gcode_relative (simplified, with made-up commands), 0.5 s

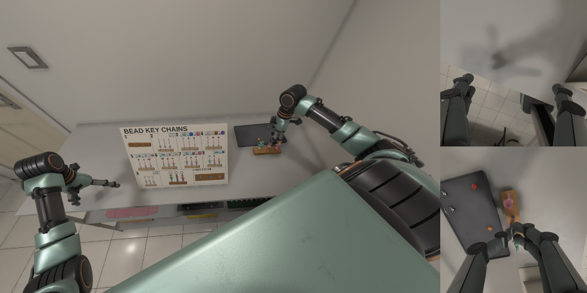R 411 -468 926, 0 0 -100, -87 49 0, 0, tips 0 -7 146, 12 6 147, -12 7 147. L 522 340 876, 0 0 -100, 0 -100 0, 126, tips 0 75 145, 12 -74 147, -12 -74 147. Base. Camera 119 -33 1486, 52 -26 -81, -44 -90 0

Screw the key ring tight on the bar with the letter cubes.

T1 G91 G1 X0.9 Y1.2 Z-0.1 A0.0 B0.1 C-36.3 S0.2
T1 M100 (thumb) 0.0 25.1 -16.4
T1 M100 (index) 0.0 -19.3 -10.7
T1 M100 (middle) 0.0 -21.0 -11.9
